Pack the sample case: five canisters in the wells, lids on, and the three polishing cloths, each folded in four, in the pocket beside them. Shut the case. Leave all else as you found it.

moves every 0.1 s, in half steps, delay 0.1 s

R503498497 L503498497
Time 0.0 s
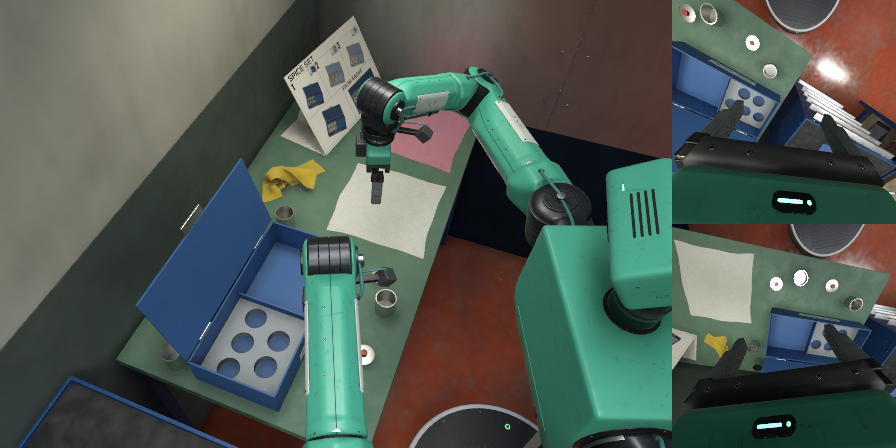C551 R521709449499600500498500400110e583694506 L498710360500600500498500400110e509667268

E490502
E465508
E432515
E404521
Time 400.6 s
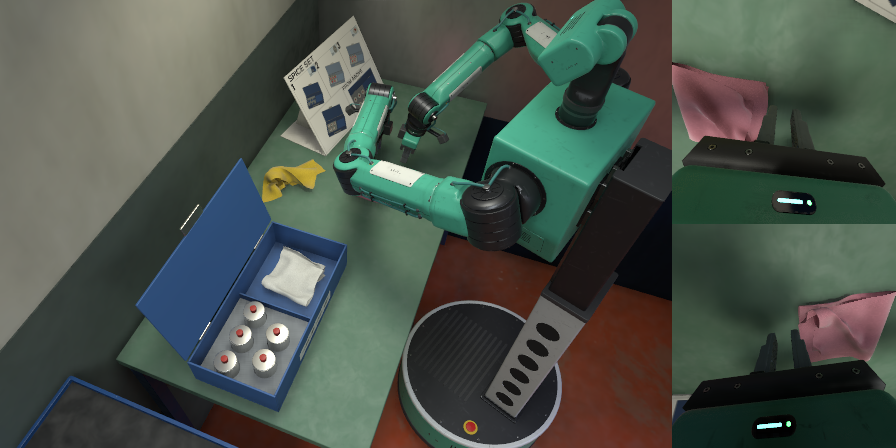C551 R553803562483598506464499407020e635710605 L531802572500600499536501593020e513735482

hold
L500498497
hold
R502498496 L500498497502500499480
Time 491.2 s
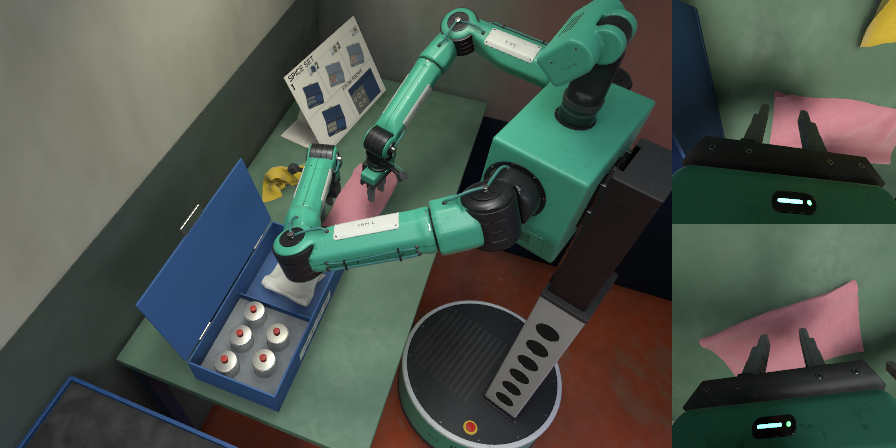C551 R528800519499600501441501419042e584698575 L491800506502600501545499589042e482729414

R482506444501478502500 L506508501500492500500e499500506
R483508448501480502500 L507510500
R484510453501482502500 L506510498
R484510460501488502500 L504510499
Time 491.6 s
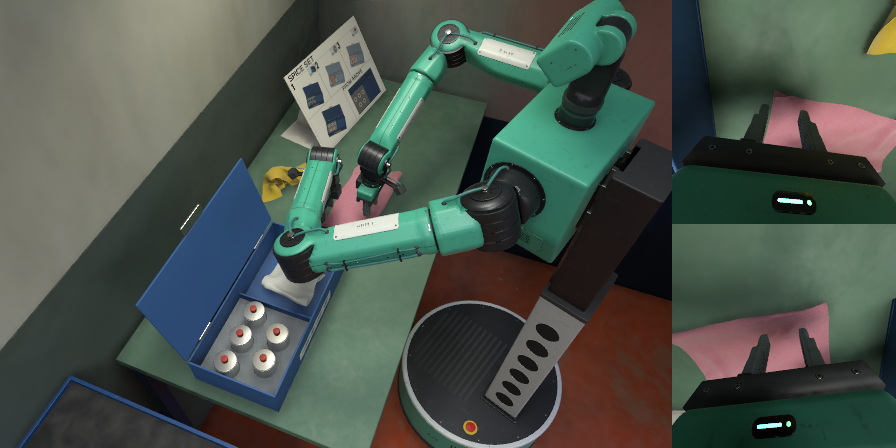C551 R523802505499600503457502410042e577701566 L491803506502600501536498593042e482729415

R486512466501492502500 L504510499
R489514474 L507512500502500499500
R491516477503498500500 L507512500
R493514483 L504508499
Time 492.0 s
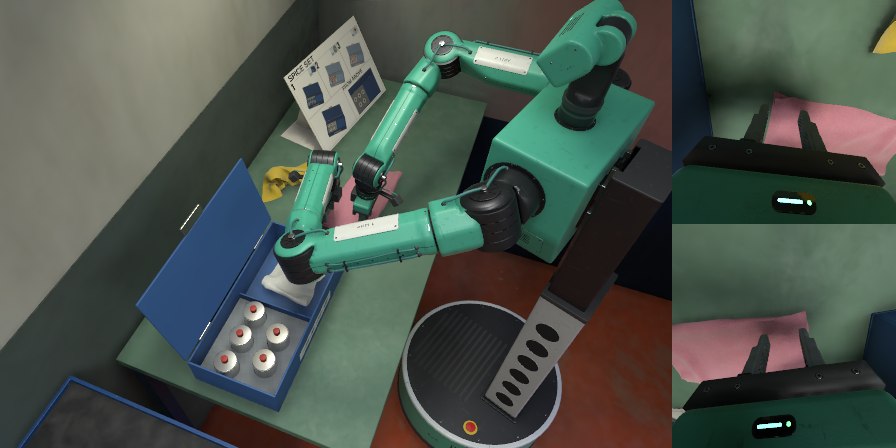C551 R520805497498600504463503407042e573705559 L492806506503600502536497593042e483731415

R494510485 L504506499
R496506491 L504504499
R498504494 L503502500
hold
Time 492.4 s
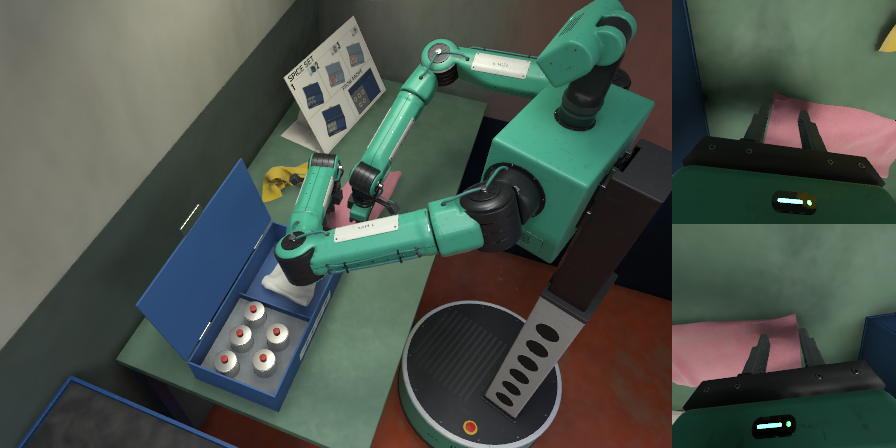C551 R518808494498600505464504407042e571707555 L492808505503600502536497593042e483732414

hold
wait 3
R501498502
hold
hold
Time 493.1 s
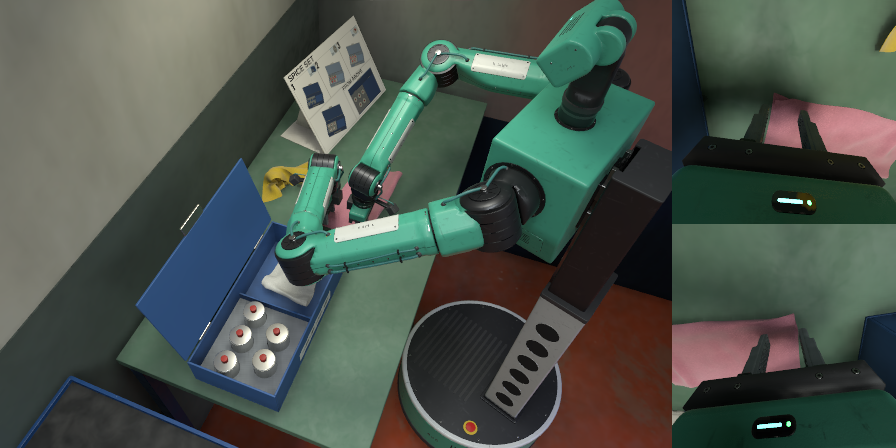C551 R517808494498600505464504407042e571707555 L492808506503600502536497593042e483732414

hold
R502502499 L503502498
R502508496 L503508498
R501514494 L502514496
R501518494e500526493 L501518494
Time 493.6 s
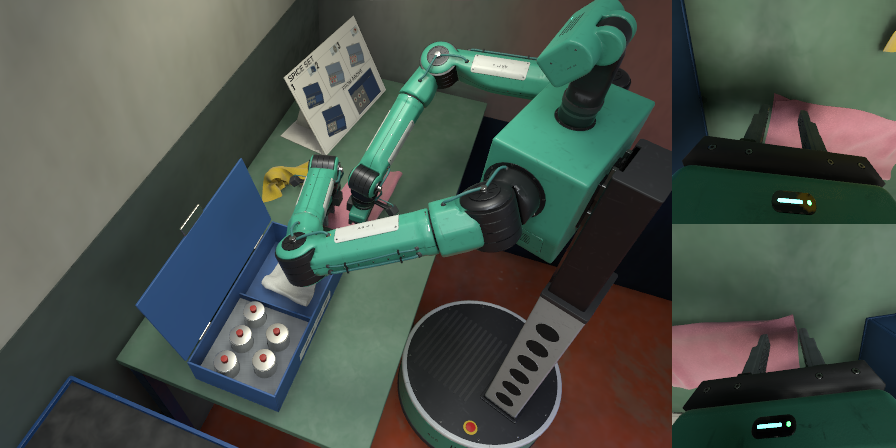C551 R517809493498600505464504407042e571708554 L492809505503600502536497593042e483732414

R501518494e502532496 L501518494
R500514497500500500500e503530498 L502514496
R502510499e503524498 L503510498
R503510500 L503508500
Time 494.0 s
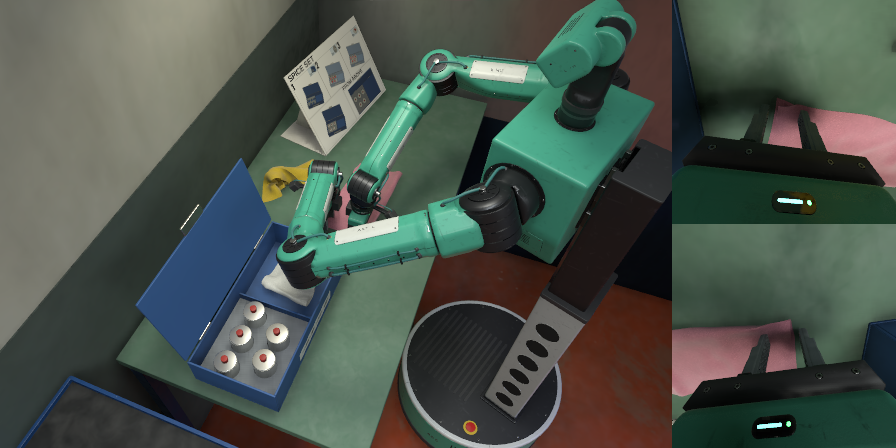C551 R517813492498600505464504407042e571713553 L492813504503600502536497593042e484734414

R503510500 L503508500
R504508499 L503508500
R504506499 L504506499
R504508499 L503508498
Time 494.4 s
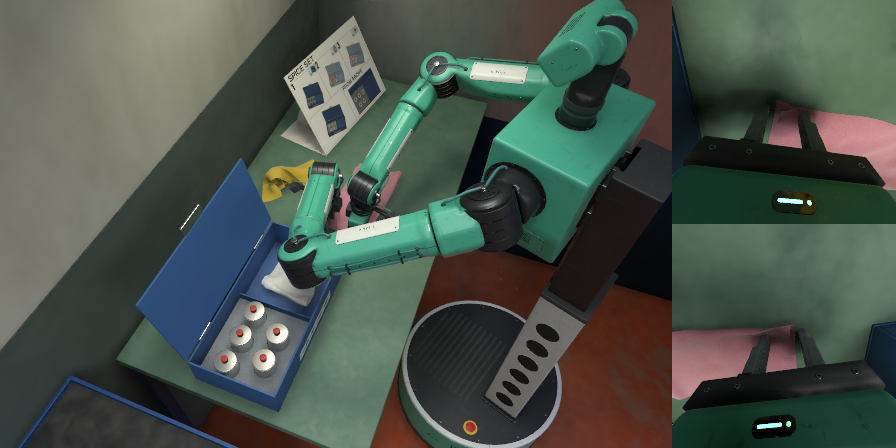C551 R517815492498600505464503407041e571715553 L492815504503600502536497593041e484735414

hold
hold
R504508502502500499497 L503508500500500500497
R505508504502500499493 L504508502500500500493
R507508507 L505508504
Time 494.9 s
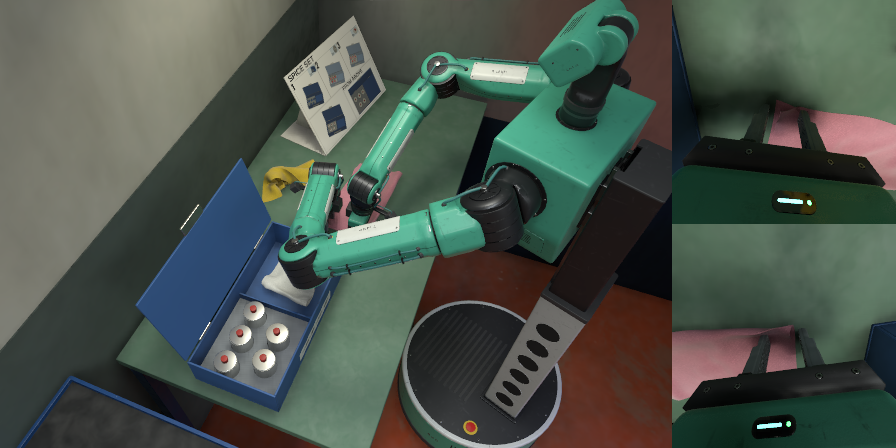C551 R516815492497600504464503407039e571716553 L492815504502600503536496593039e484735414

R507508510503500498493 L505508504500500497494
R508508511 L506508505
R508508511504500499496 L505508504500502500496
R508508514 L506508505
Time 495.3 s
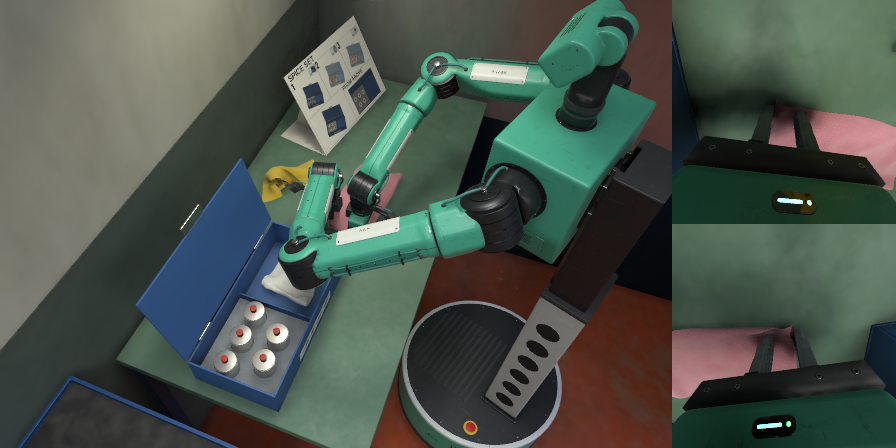C551 R517815492498600504464503407030e571716553 L492815505503600504536495593029e484735414

R508508514503500498494 L506508505500500500496
R509508516 L506508505
R506508513 L505508504500500497500
hold
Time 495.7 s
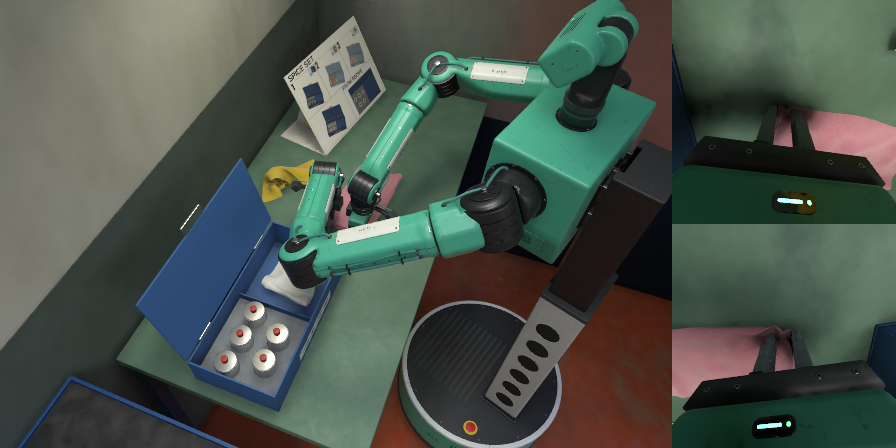C551 R517815493498600505463504407022e572715554 L493815506503600504536495593021e484735415

hold
R505508511504498499495 L504508502500500500496
R506508513504498499490 L505508504500500500490
R506508513 L506508505500500500496
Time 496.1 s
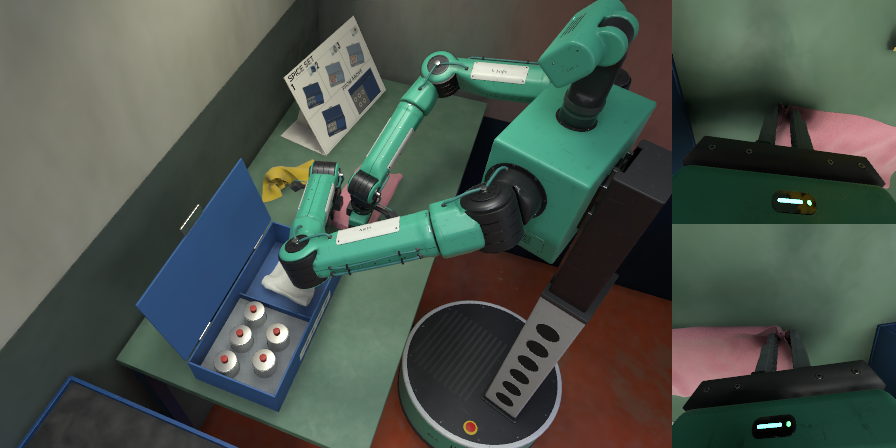C551 R517815494498600505464504407018e572715554 L493815507503600505536494593017e484735415

R508508511502500499493 L505508504500500500495
R506508513504500499493 L506508505502500499493
R507508510504500499495 L506508505
R506508508502500499495 L505508504
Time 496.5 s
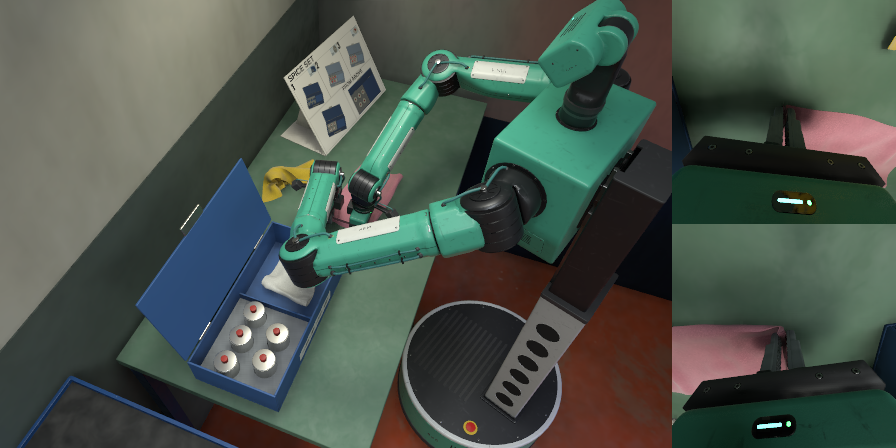C551 R518815496499600507464506407009e572715554 L493815508503600506536493593004e485736416

L505508504
R506508505
R506506505
L504506502
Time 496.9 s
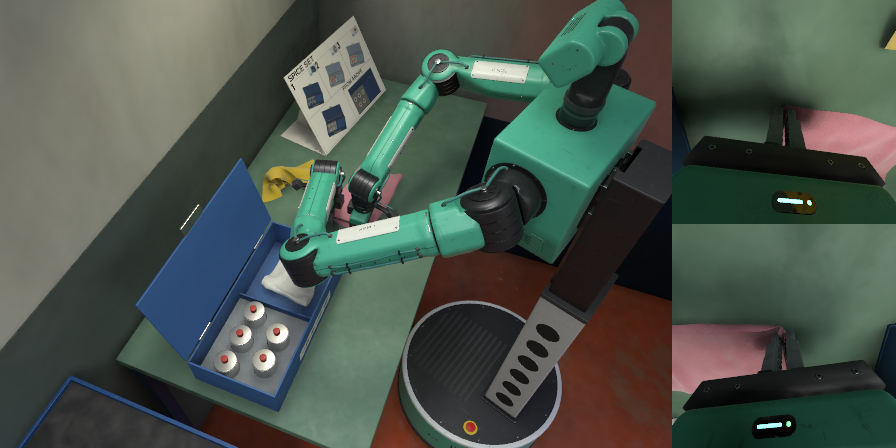C551 R518815496499600507464507407007e572715555 L494815508504600506536493593004e485736416

R504504502
L503504500
hold
hold
R505500504500500500490 L504500502
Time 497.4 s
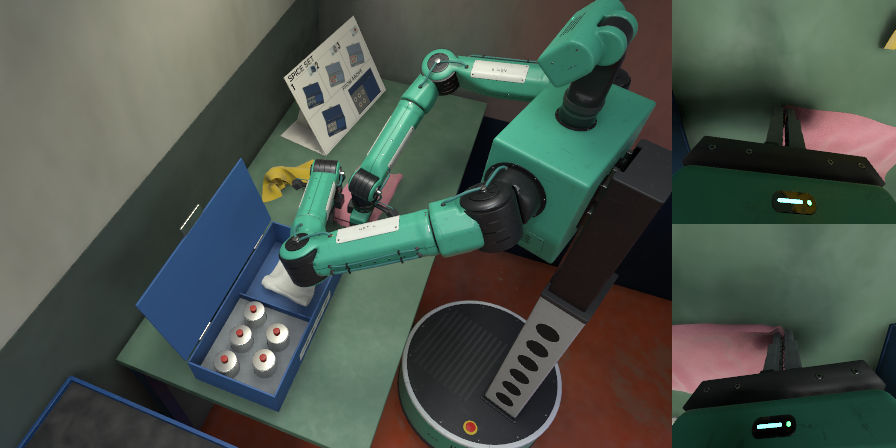C551 R518815497499600508464507407004e572714555 L494814509504600506536493593004e485736416

R505494504 L505494504
R506486505 L505486507
R507478507 L506478508500500500495
R510470510498500501500 L508472511498500501500
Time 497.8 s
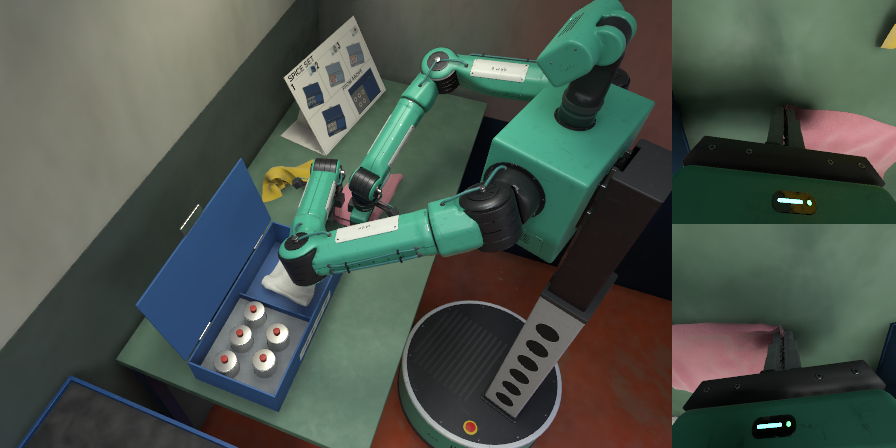C551 R518814497499600508464507407003e572713556 L494814509504600506536493593003e484735417

R512468516 L510466517497500502500
R514466520496500501500 L512464521496500501500
R513464522494500502500 L513464522494500502500
R515464521494500502500 L513464522495500503500
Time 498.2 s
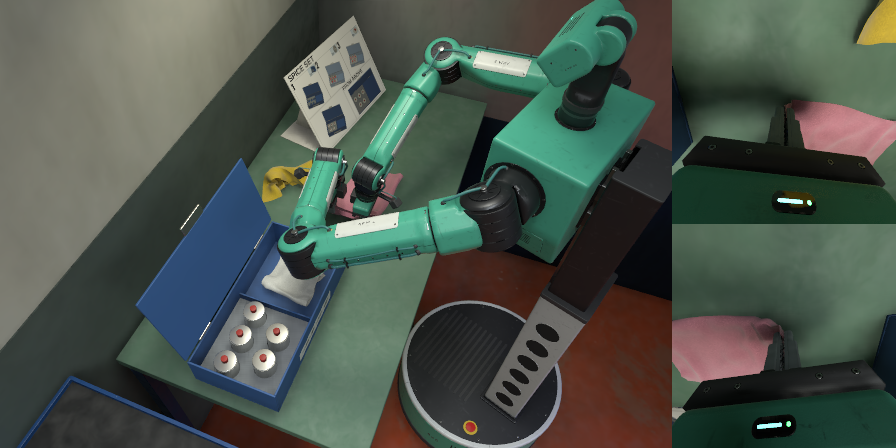C551 R520807501498600506464505407003e575708561 L496807513504600504536495593002e484733420

R516464523494500502500 L513464522495500503500
R519468526494500502500 L516468526494500502500
R519470531492500503500 L517470534492500503500
R519474538492500503500 L519474541491500504500
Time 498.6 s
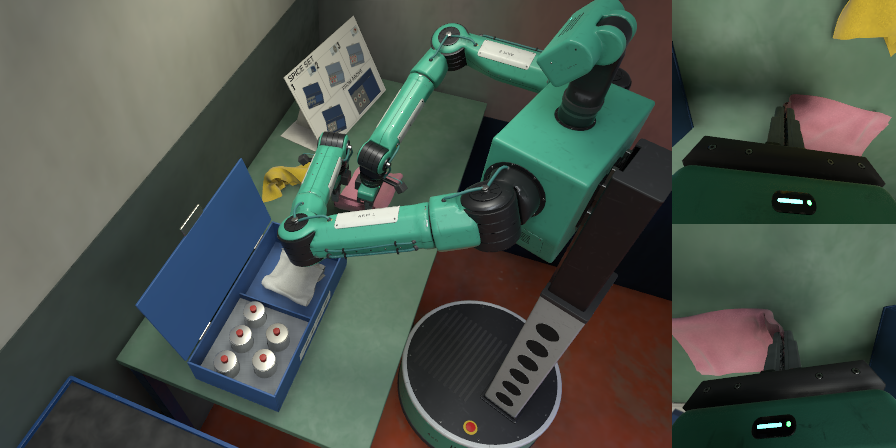C551 R523800505497600502464501407003e580704570 L498800517502600500536499593002e484731428

R523476543492500503500 L521476544492500506500
R524476544491500501500 L521476544493500505500
R523478540491500501500 L520478542492500503500
R519482531492500503500 L516480533492500503500
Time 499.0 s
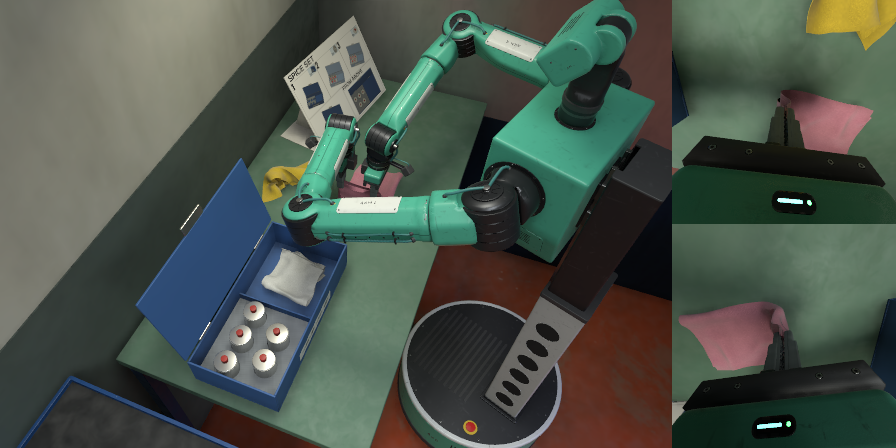C551 R527794515494600496464494407003e589700580 L503794527500600493536506593002e485729440

R515486521 L512486524
R510492510 L505492511500500503500
hold
hold
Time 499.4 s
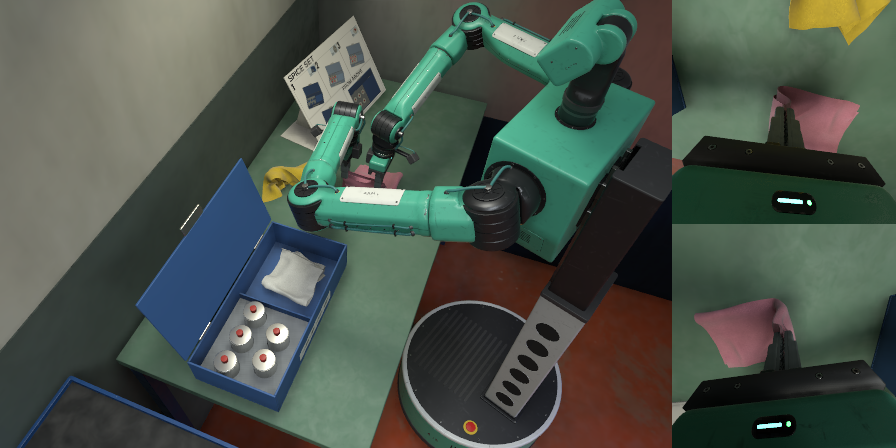C551 R530791521493599492464490407003e595699585 L505792533499599489536510593002e487728448

L499500498
hold
R507500503498500501500 L505500504498500501500
R513502511496500501500 L510502510497500502500
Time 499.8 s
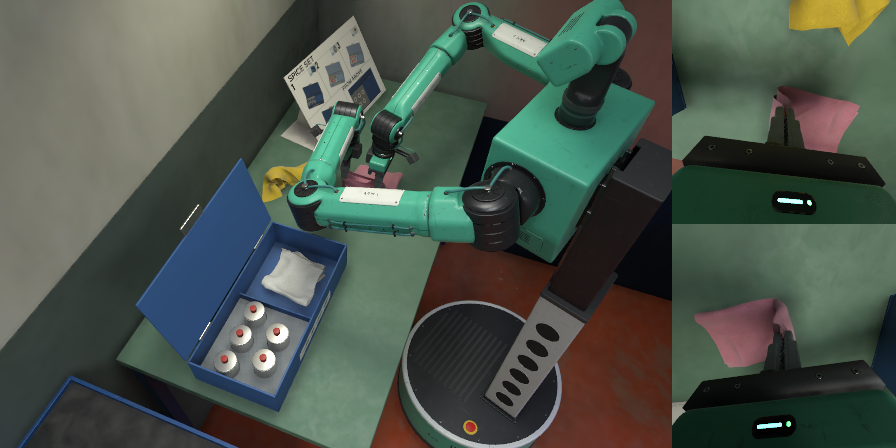C551 R530791521493599492464490407003e595699585 L505791533498599489536510593002e487728448

R521504522494500502500 L518504522495500503500
R528506532491500504500 L526508533491500504500
R532508538491500504500 L529510538489500505500
R533508540491500504500 L529510538492500506500
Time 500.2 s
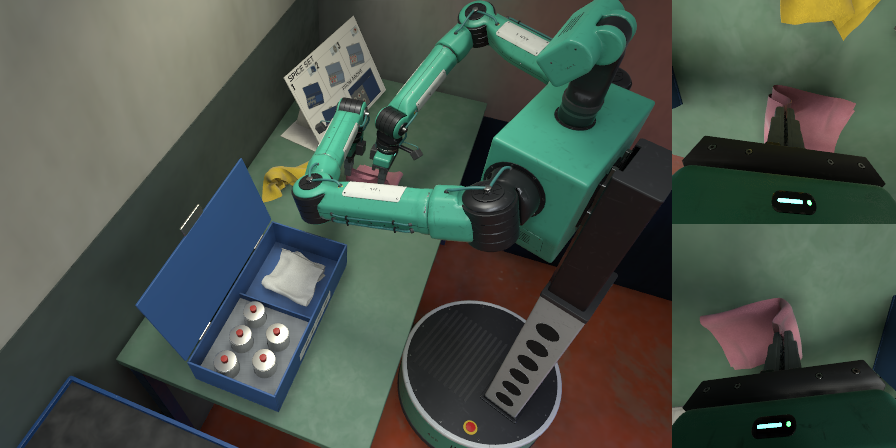C551 R533792525491599488464486408003e601700590 L509793537497599485536515592002e491728455

R528512536489500505500e552510532 L524512534492500506500
R522516531488500504500 L516516530489500505500e536498558
R517520527490500503500 L512520528489500505500
R514524527490500503500 L511522526492500506500
